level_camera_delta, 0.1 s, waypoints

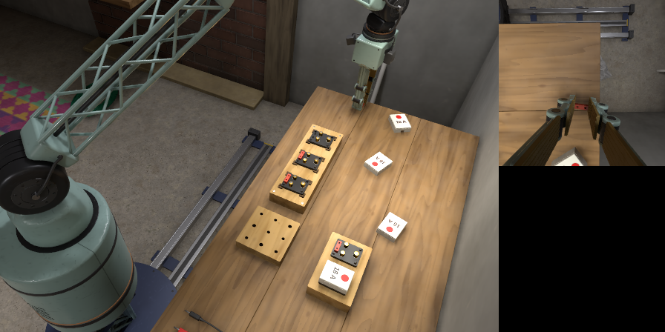R 367 858 1040, 0 100 0, 60 0 80, 27. Base. Camera 886, 0 75 66, 100 0 0

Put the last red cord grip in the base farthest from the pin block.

R499488498500500499490 B500500500
